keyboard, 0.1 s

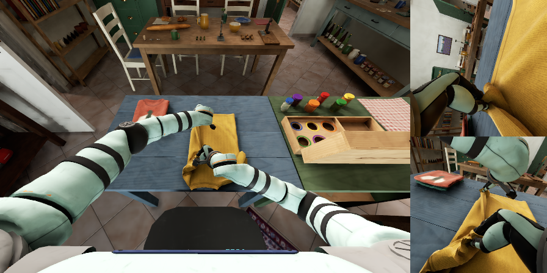R -28 549 264, -54 84 1, 14 8 99, 0, tips 10 31 104, 18 41 105, 4 45 107. L -52 560 527, -45 86 25, -19 18 -96, 0, tips 13 -30 105, 18 -42 105, 4 -42 106. Base. Head 0 50. Camera 1395, 0 83 56, 100 -1 0

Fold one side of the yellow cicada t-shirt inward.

R> d1 f2 j1 L> d1 f1 j1
